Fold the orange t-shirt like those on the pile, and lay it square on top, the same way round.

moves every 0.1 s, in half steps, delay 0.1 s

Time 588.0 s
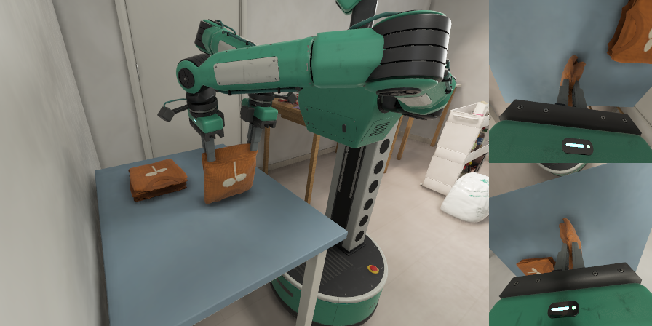C526 R505571415486599503549510414008e471498495 L476571399503599514450490586008e558507352

R484462523495500497500e493486541 L485462517493500496500
R483464521496498496500 L485464517495498497500
R482466518497498496500 L483466516496498498500
R481468515496498498500 L482468513496498498500
R479472514 L480472512496498498500
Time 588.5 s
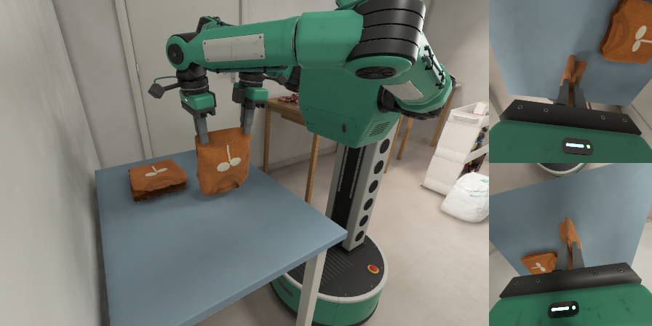C526 R500561420489599499551505414008e469495506 L471561404506599509449495586008e553502359

R475472514496498498500 L477472511496498498500
R474474512 L475474510496500498500
R475476510498498499500 L478476509496500498500
R479480510498498499500 L481478506496498498500
R485484508498500499500 L485482504
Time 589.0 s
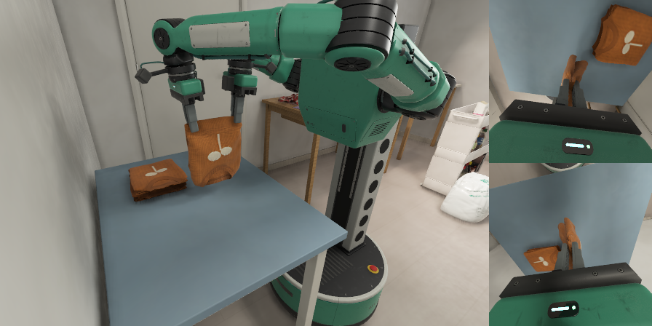C526 R493554424491599496552502415008e467495514 L464554407508599506448499586008e547500368

R491490504 L491490504
hold
hold
hold
R504498500
